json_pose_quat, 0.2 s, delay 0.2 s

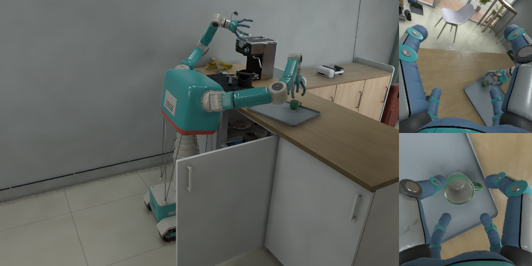R 582 -280 950, 19 0 -98, 59 -80 12, 69, tips 0 -41 123, 41 0 123, 0 41 123, -40 0 123. L 488 164 1247, 84 -48 -24, 10 -31 95, 120, tips 0 67 123, 66 0 123, 0 -66 123, -67 0 123. Base. Camera -745 -1855 1618, 37 82 -43, 92 -40 3
{"right": {"position": [0.582, -0.280, 0.950], "rotation": [0.032, 0.944, 0.317, 0.089], "gripper": 0.069, "thumb": [0.000, -0.041, 0.123], "index": [0.041, 0.000, 0.123], "middle": [0.000, 0.041, 0.123], "ring": [-0.040, 0.000, 0.123]}, "left": {"position": [0.488, 0.164, 1.247], "rotation": [0.494, 0.722, 0.318, 0.366], "gripper": 0.120, "thumb": [0.000, 0.067, 0.123], "index": [0.066, 0.000, 0.123], "middle": [0.000, -0.066, 0.123], "ring": [-0.067, 0.000, 0.123]}, "base": [0.000, 0.000, 0.000]}

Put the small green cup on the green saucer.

{"right": {"position": [0.581, -0.282, 0.944], "rotation": [0.028, 0.946, 0.313, 0.080], "gripper": 0.071, "thumb": [0.000, -0.043, 0.123], "index": [0.042, 0.000, 0.123], "middle": [0.000, 0.043, 0.123], "ring": [-0.043, 0.000, 0.123]}, "left": {"index": [0.067, 0.000, 0.123], "middle": [0.000, -0.067, 0.123], "ring": [-0.066, 0.000, 0.123]}}
